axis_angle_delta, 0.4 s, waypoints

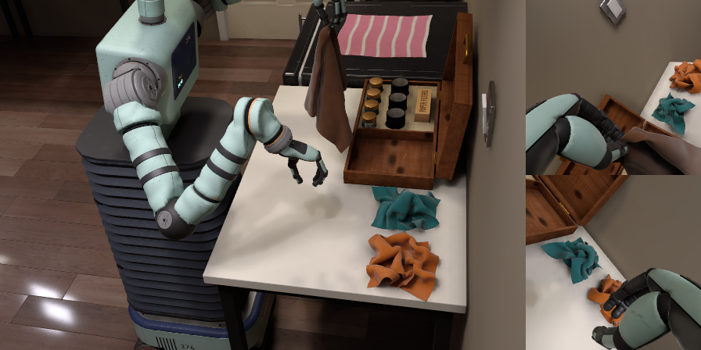R 470 -311 184, 1 0 -100, 100 9 1, 21, tips 13 23 104, 18 56 105, 3 56 105. L 487 -32 420, 0 0 -100, -94 34 0, 0, tips 13 -35 103, 16 -47 105, 4 -46 104. Base. Camera 702 -1385 1087, -23 75 -62, 97 22 -10

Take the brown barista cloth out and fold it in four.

right position: 0.0 -0.2 0.0; rotation: -0.92 0.28 -0.28 0.1; gripper: 2.0; thumb: 0.0 0.0 0.0; index: 0.0 0.0 0.0; middle: 0.0 0.0 0.0
left position: -0.7 -0.3 0.0; rotation: -0.35 0.76 -0.54 0.5; thumb: 0.4 -2.5 -1.3; index: 0.0 1.9 -0.9; middle: 0.1 0.7 -0.3
base: 0.0 0.0 0.0
